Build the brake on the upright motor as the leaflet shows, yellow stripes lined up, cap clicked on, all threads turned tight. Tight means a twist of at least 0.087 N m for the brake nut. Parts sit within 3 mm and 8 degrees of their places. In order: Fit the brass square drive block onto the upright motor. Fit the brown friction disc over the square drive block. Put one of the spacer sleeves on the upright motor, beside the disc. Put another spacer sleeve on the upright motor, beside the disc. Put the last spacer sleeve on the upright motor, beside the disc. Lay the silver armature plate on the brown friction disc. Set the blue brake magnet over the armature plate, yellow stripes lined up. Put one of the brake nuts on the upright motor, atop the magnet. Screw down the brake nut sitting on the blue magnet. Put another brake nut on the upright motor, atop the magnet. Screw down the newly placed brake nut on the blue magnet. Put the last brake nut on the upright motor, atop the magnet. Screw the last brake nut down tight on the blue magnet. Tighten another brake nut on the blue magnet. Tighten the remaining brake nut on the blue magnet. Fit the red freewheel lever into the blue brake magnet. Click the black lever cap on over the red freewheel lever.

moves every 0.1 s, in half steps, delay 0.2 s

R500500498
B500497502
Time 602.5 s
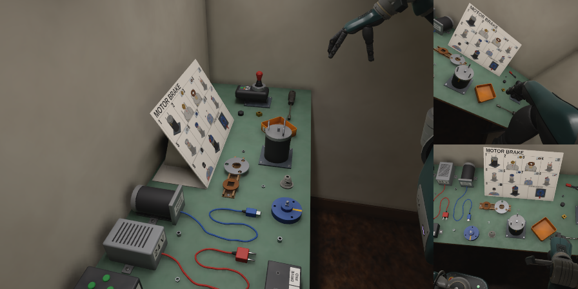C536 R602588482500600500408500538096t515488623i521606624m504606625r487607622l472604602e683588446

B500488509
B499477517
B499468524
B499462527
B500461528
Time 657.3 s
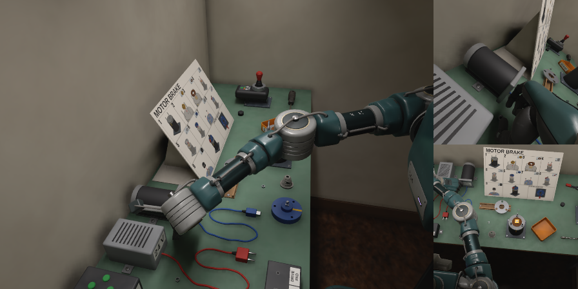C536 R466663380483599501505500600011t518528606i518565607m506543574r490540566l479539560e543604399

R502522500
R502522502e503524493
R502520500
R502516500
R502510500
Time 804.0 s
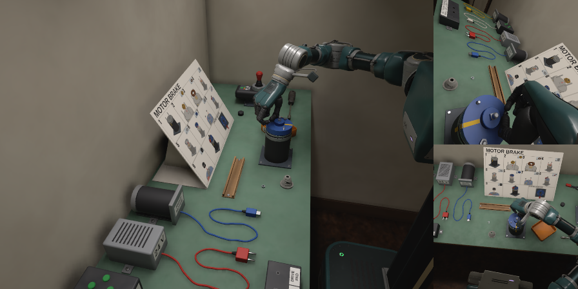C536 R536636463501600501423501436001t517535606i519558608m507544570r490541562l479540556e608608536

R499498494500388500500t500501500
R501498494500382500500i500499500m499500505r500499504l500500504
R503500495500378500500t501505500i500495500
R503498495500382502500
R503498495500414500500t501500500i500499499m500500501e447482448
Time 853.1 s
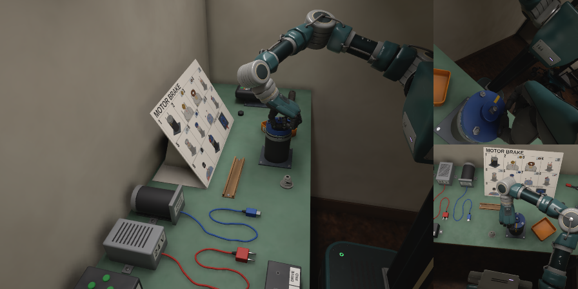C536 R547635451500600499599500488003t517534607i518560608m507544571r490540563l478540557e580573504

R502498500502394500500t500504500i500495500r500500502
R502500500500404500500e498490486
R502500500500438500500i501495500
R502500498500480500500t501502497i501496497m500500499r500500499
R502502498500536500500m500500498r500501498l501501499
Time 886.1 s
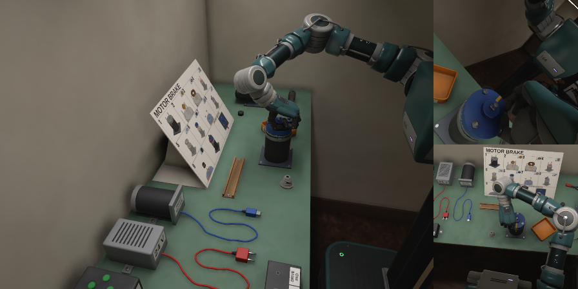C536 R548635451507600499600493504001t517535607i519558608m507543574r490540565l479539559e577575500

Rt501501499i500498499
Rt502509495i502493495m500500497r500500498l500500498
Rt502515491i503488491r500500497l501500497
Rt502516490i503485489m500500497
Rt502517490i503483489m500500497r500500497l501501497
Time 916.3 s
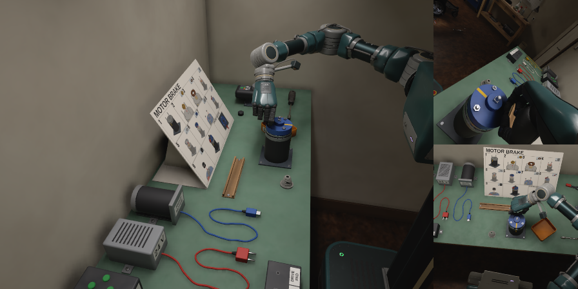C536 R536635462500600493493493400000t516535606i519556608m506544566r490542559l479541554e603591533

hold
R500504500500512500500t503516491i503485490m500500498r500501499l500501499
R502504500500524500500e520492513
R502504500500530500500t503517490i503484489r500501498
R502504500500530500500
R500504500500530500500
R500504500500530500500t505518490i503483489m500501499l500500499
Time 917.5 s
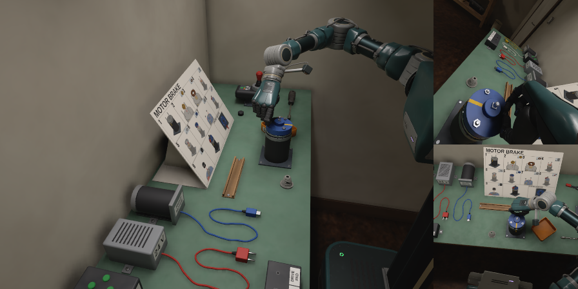C536 R536635462497600493455493411000t513535606i519556608m506545563r490543556l478542551e610587537

R498504502500530500500t507514492i502487492
R498502502500520500500t503505498i501495498
Rt500499500i500501500
Rt500498500
R498500500502502500500t499497500i499502500
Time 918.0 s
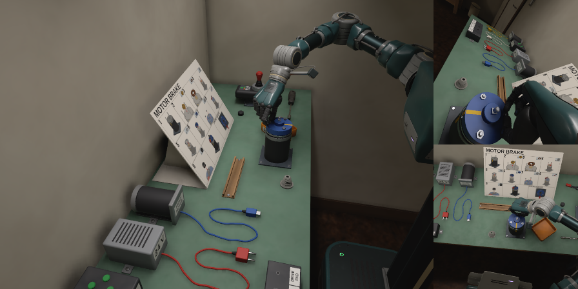C536 R536635462496600494436493423001t513535606i519556609m506545563r490543556l478542551e614583538

Rt499497500i499503500
R505498495t500497500i500504500
Ri500503500
R502488498t502500500i499503499m500499505r500499502l501498502
R502480500500502500500t503501500m500498507r500498506l500499503e506488501
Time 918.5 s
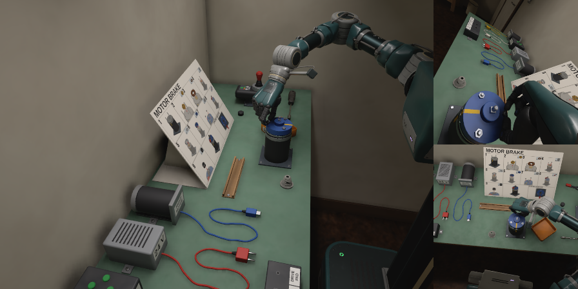C536 R536635463496600495434493425005t512532606i519559609m506545563r490543556l478542551e614583538

R505484507500516500500t503501500m500498507r500499504l501498506e517482505
R511494517500532500500t503500500m500500506r500499503l500500504
R516498522500538502500m500500505r500500502
R521500519500540502500m500500502l500500502
R525500514500540500500m500500502r500500502
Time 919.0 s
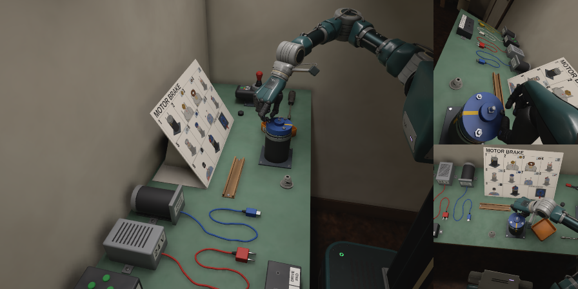C536 R537633464495600495429493430006t516532606i518562608m506543570r490541561l478540555e617580539

R526498510500540500500r500500502
R527500506500540500500r500500502l501500501
R529500502500540500500r500500502l501500501e512490502
R530500497500540500500
R529498493502540500500
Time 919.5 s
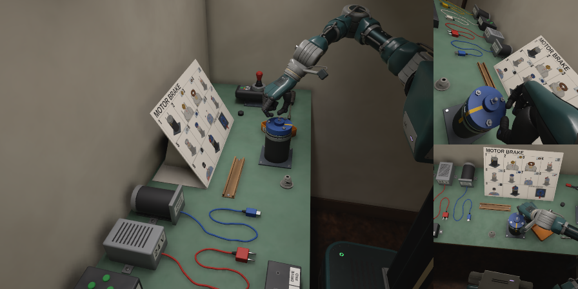C536 R543633470493600497407492463006t517532606i518563608m506543574r490541564l478540558e623578541

R526498488502540498500r500499501l500499501
R524500484500536498500
R514506488500524500500
R507512493
R504514497
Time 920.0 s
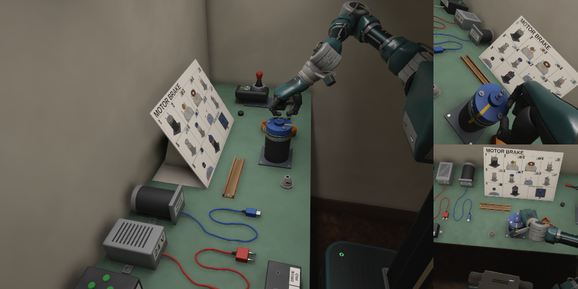C536 R549633468493600500400493495006t517532606i518563608m506543574r490540565l479539559e620575539

R502510498
hold
hold
hold
Rt500505500i500495500
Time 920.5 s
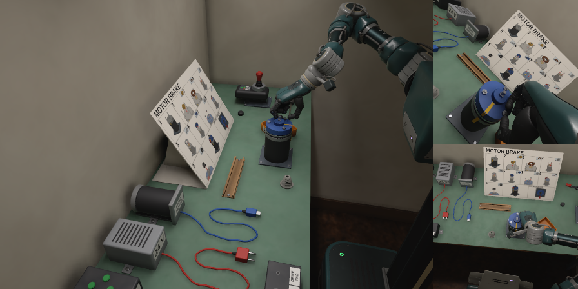C536 R550635468493600500400493502006t517532606i518563608m506543574r490540566l478539560e619576539

R501500496500498500500
hold
Ri501495500
R500500498t501497500i501495500
Ri500497500
Rt501502498i501497498m500500499r500500499l501501499
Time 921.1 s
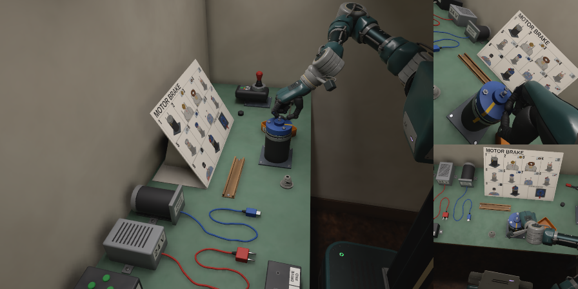C536 R550635467493600500400493501000t517536606i518558608m506543574r490540566l478539560e619576539

Rm500500498r500501498l501501498
Rt500505499i501497498m500500497
Rt500504499i500496498r500501498l500500498
Rt500505498i500495497m500500498r500500498l500500498
Ri501494497m500500498r500500498
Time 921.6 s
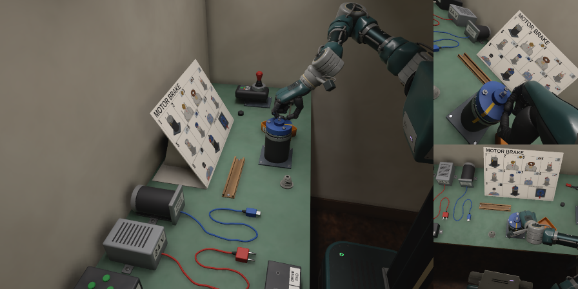C536 R550636467493600500400493501000t518535606i519556608m506543573r490540565l479539559e619576539

Rt501506497i502493496r500500498l500500498
Rt501507497m500500498
Ri501492496
Rt500508496r500501499l500501499
Rt500509496i501491495m500500499
R502502498
Rt501510495i502490494m500500499r500500499
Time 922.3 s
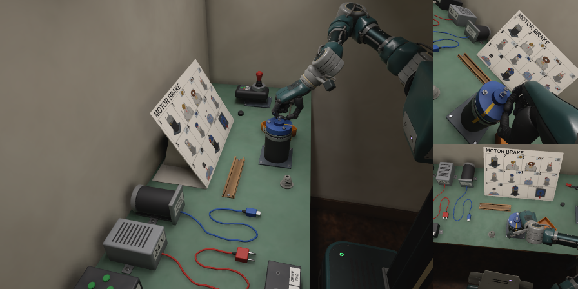C536 R550635467493600500400493501000t518535606i519556608m507544569r490541561l478540555e619576539

hold
R501502496500502500500t500511494i500488493m500501498r500500498l501500499
R503502491500510500500t500512494e491492493
R505504491502520500500
R503504493502524500500t502513493i500487492m500500499l500500499
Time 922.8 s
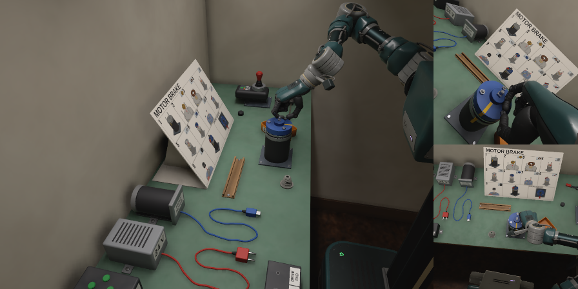C536 R550635468493600500400493504000t519535606i522555608m507544567r490541559l479541554e619576539

R503504493500526500500
R503504495500528500500t504515492i501486491m500500499r499501499
R503504495500530500500
R503504495502530500500
R501504496502530500500t505516491i503484490m500500499r500501499l500501499e468486477
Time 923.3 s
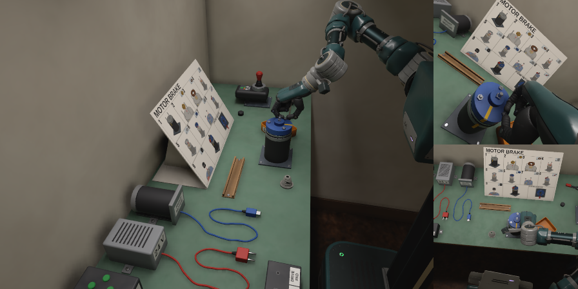C536 R550635468493600501404493527000t516535606i519556608m507544565r490542558l479541553e612573535

R501504496500530500500
R502504498500530500500t506518490i504483489m500500498r500501498l500501498
R501506496500530500500
R501506496502532500500
R502506498500532498500
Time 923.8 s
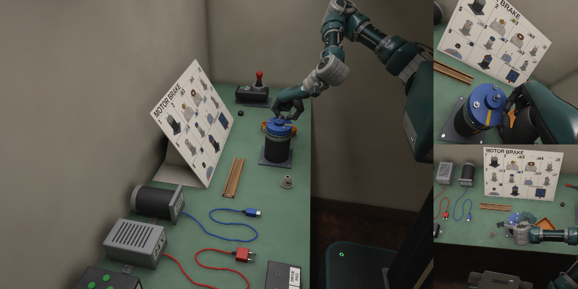C536 R551635468493600503414492551000t515535606i519556609m507545564r490543557l478542552e605570529

R502506498500530498500e476494477
R502506498500530500500
R502506498502530500500
R499506496502530500500
R499506496500532500500e477486471
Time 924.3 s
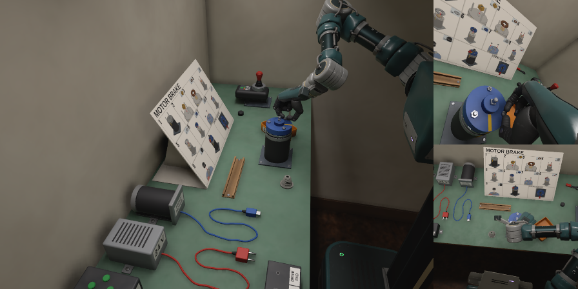C536 R551635468494600505431493572000t515535606i519556609m507544563r490543556l478542551e598568523

R499506496500532500500e482472466
R500506498500530500500e486466464
R500506498502530500500e486468466
R498506498500530500500t508519489i504484489m500501500
R498506498500530500500e487484468
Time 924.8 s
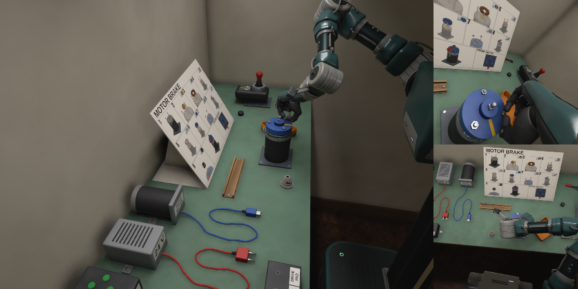C536 R552635468496600506452493587000t515535607i519555608m507544563r490543556l478542551e593563516

R498506498500530500500e490476465
R498506498502532500500
R496504499500530500500t506515492i503488493e489486471
R496504499500518500500t502505498i501496498
R496502499500508500500t500499500i500501500
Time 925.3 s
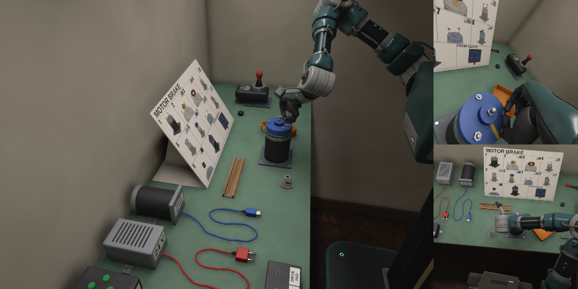C536 R552635467498600507476493597000t515535607i519555608m507545563r490543556l478542551e590558508

Rt500498500
Rt501498500i500503500
R500500498t501497501i499503501
Rt501496501i499504500
R502498498500494500500
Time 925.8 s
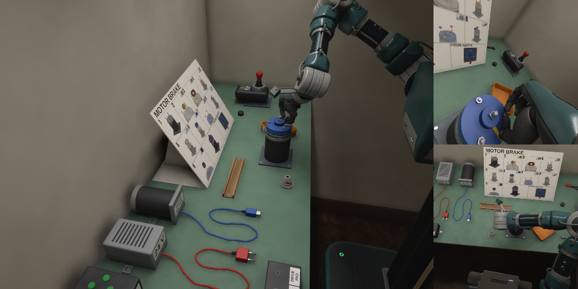C536 R551636467499600507482493598003t514533606i519556608m507545563r490543556l478542551e589556505

R501500496500460500500t501497500
R503500493500426500500e537492543
R503500495500408500500t500498500
R502498498500404500500
R500500498498404500500e576520585
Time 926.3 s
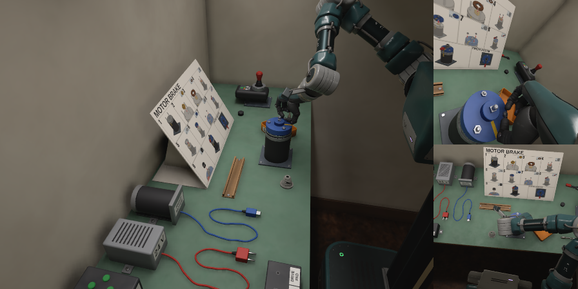C536 R551635467497600506457493590008t516529606i518559608m507545563r490543556l478542551e593555510

R499500496498410500500t502502500i500498500m500498511r500497510l501497509
R501498496500442502500t502505500i500495500
hold
R499500496t501505500i500501500
Rt501504500i500501500
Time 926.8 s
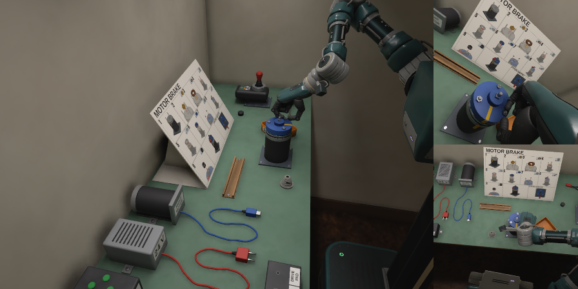C536 R551635467493600502406492534004t517531607i518558608m507543572r490540565l479539559e610560528

Ri500501500
Rt500503500
Rt500503500
Rt500501500
Rt500502498i501496498m500500499r500500499l500500499
Rt500502497m500500498r500500498l500501498
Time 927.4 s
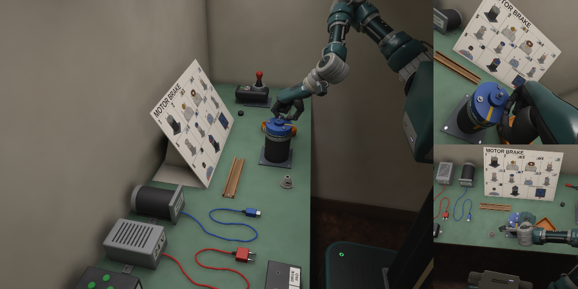C536 R551635467493600502406493534000t518536606i519557608m507543573r490540565l478539559e610560528

Rt500503498i501495498
Rt500504498m500500498r500501498l501501498
Rt500505498i500495498m500500498r500501498l501500498
Rt500506497m500500498
Ri501494497m500500498r500500498
Rt501507496i501493496l500500499
hold
Rt501508496i502492496m500500499r500501499l500501499
hold
Rt501510495i502491495m500500498r500501498l500500499
hold
Rt501511494i501489494l500500499
hold
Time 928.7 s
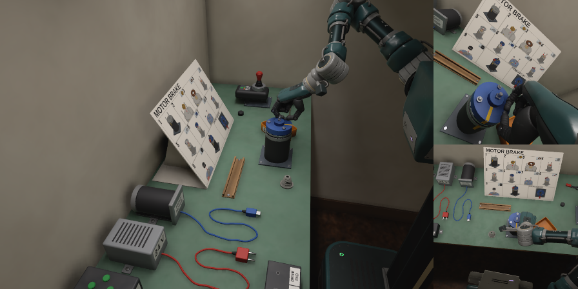C536 R551635467493600502406493534000t518536606i519557608m507544568r490542560l478540555e610560528

Rt501512493i502488493m500501499r500500499l500501499
R502502498
Rt502513492i503487492m500501498r500500499l501500499
hold
Rt501515491i502486491r500501499
R502502498500502498500
R502502500500512500500t502516491i503485491m500500499r500501499l500501499
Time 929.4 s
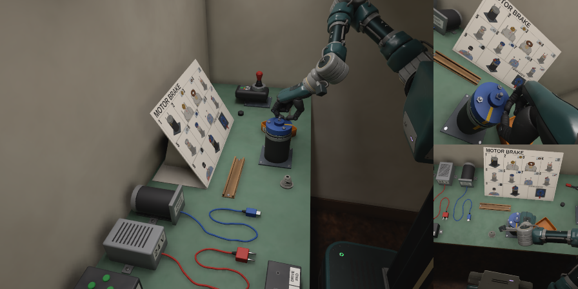C536 R551635467493600502406492534000t518536606i518557608m507545566r490542559l478541553e610560528

R500502500500522500500
R500502500500528500500t502517490i502484490m500500499r500500498l500501499
R502504500500530500500e473488472
R502504500502530500500t503518489i503484489m500500499l500500499
R502504500502532500500
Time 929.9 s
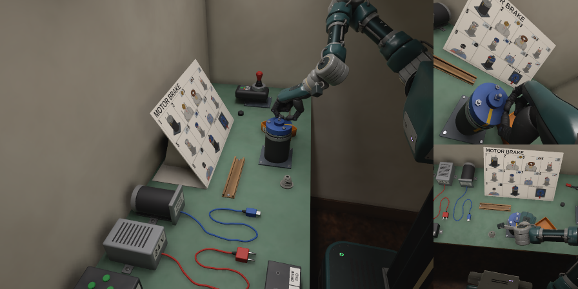C536 R551635467494600503411493546000t517536607i519556608m507545564r490543557l478542552e607559525

R502504500500532500500
R502504502500532500500
R502504502500532500500
R504504501502532500500
R504504501502530500500
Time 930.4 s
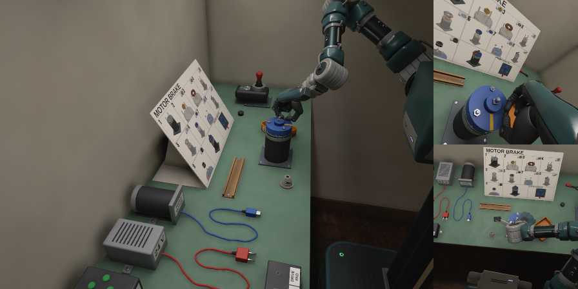C536 R550635467494600504425493566000t515536607i518557608m507545563r490542556l478542551e600556518

R505502503500530500500t506514492i503487492e484494476
R505502503500520500500t503505498i501495498
R507500503t501500500i500501500
Rt501499500i500502500
Rt500498500i500503500
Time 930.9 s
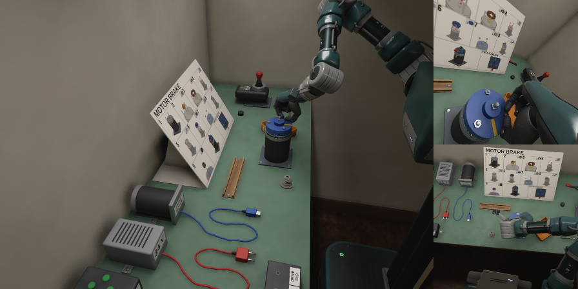C536 R550635467495600506445493583000t513535606i518556608m507545563r490542556l478542551e595555512

R500500498t499497500i499504500
Rt500497500
Ri499503500m500500501
Rt502500500i500502500m500499504r500499502l500499501
R502498498m500500506r500498506l501497503
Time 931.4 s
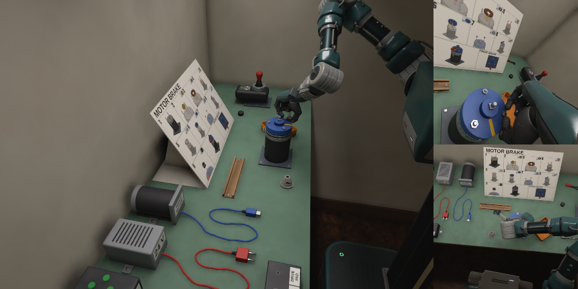C536 R551635468496600506445493583005t514532606i518560608m507545563r490542556l478542551e596555512

R502492498t503500500m499500506l501498505
R502484498t502500500m499500506l500499503
R502474498m500499505r500500502l500500502
R502466498m500500502r500500502l500500502
R500456498m500500502
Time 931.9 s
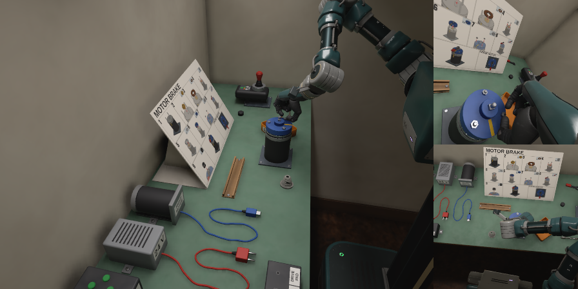C536 R551634467496600506445493583006t517532606i518562608m506544570r490540562l479539556e596555512

R499448496r500500502
R500448498r500500502l500500502
R502456498
R502474498
Rl501500501
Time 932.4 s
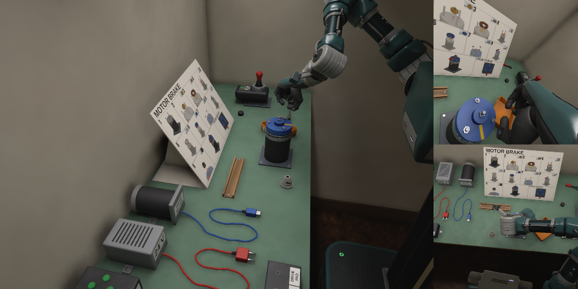C536 R551622467496600506445493583006t517532606i518562608m506544574r490540565l478539558e601550514

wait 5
R502500498
hold
hold
R504544497500476500500e501520518
R503582495500450498500e502542538
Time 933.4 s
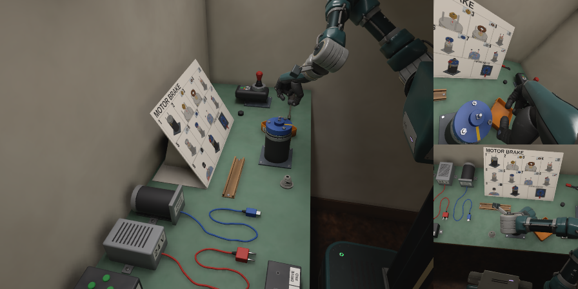C536 R551619467496600506445493583006t517532606i518562608m506544574r490540566l479539559e602549514

R503574495498438498500e514546550
R501540496498440500500e531538554
R503520495500450502500e534528545
R503514495500464502500
R501510496500480500500
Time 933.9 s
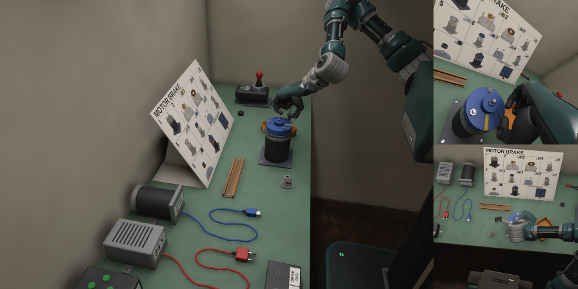C536 R551633467495600503418494557006t517532606i518562608m506544574r490540566l479539559e605557522

R500508498t500503500i500497500
R500504498t500505500i500494500
hold
Ri501494500
Rt501497500i501494499
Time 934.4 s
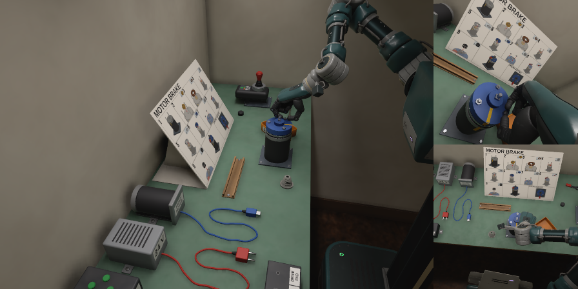C536 R551635467494600503409493541003t517534606i518560608m506544574r490540566l479539559e608560527

Rt501501498i501495497m500500499l500500499
Ri501496497m500500498r500500498
Rt500504498i501495497m500500497l500500498
Rt500504498i501494497r500500497
Rt500505498m500500498l500501498
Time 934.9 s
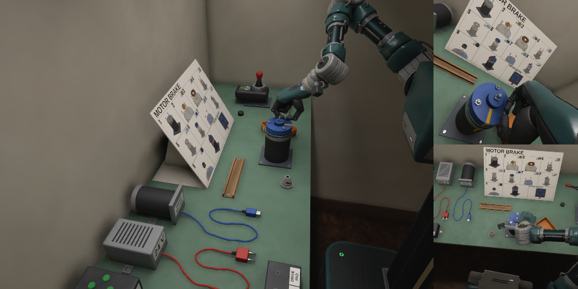C536 R550635467494600503409493542000t518535606i519556608m506544573r490540565l479539559e608560527

Ri501493496m500500498r500501498l500501498
Rt500506497i501492495m500500498
Ri502491495m500500498r499501498l500500499
Rt501507497l500500499
Rt501508496i502490494m500500499
hold
R503502495
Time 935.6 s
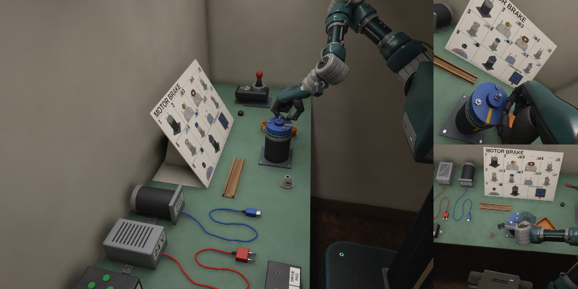C536 R551635467494600502409493542000t518536606i519556609m506544568r490541561l478540555e608560527

Rt501510495i502489493m500500499r500500499l501500499
hold
Rt502511494i503487492m500501498r500501498l500501498
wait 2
R504502497500512500500t502513493i503486491m500500499r500500499
R502504500500524500500
R502504500500530500500t502514492i503485490m500500499l501500499
R502504500500532500500
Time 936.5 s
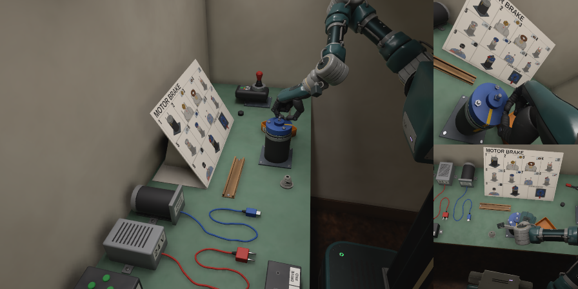C536 R551635467494600502411493544000t517536606i518556609m506545566r490542558l478541553e607560526

R502504500502532500500t503515491i503484489m500500499r500501499e471490470
R502504500502532500500
R502504500502534500500t504516490i503483488m500500498r500501499l500501499
R504504499500534500500
R504504499500532500500
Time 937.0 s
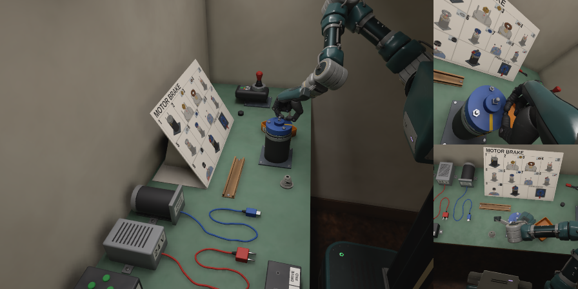C536 R551635467495600504428493569000t515535606i519556609m506544565r490543557l479541552e600558519

R504504501500532500500
R504504501502534500500e478498475
R504504501502534500500t508517490r500500499
R506504501502532500500
R506504501500530500500t507514493i503486491
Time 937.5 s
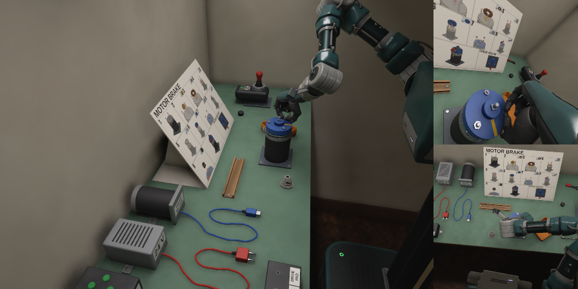C536 R550635467496600506450493586000t513535606i519556609m506545563r490543557l478542551e594557513

R506502501500520498500t502505498i501495498
R507500503500510498500t500499500i500501500r500500501
Ri500502500
Rt498498500i500503500
Rt499497499i500504500
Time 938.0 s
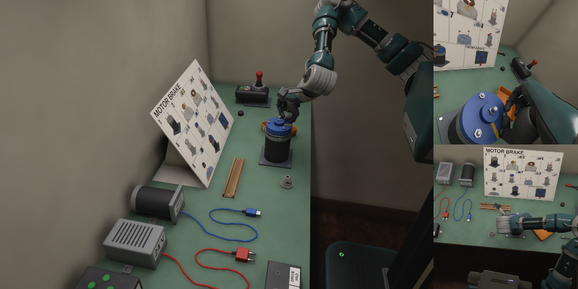C536 R551635467498600506465494593001t515534606i519555608m506545563r490543556l478542551e591558510

Rt499496500
hold
Rt502500501i499503500m500499505r500498503l501498502
R501498496t503502500m500500506r500498504l500499502
R501498496t504502500i499501499m500500506r500499503l501498505
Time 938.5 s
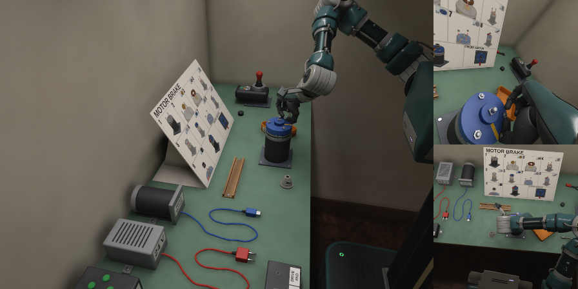C536 R551635467498600506465494594007t513530606i519560608m506545563r490543557l478542551e591558510

R501498496m500500506r500498503l500499503
Rt502501500m500499505r500498503
Rr500499503l500500502
Rm500500502r500500502
R502500498500476500500r500500502
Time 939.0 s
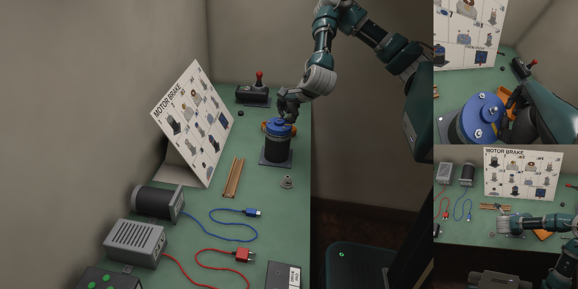C536 R551635467498600506465494594005t517532606i518562608m506543573r490539563l478540556e591558509

R502500498500436500500r500500502l500500502e539496542
R502500498500404500500
R502498498500394502500r500501501
R502498498500416502500t500504500i500495500l500499501e572522574
R501498496500456500500
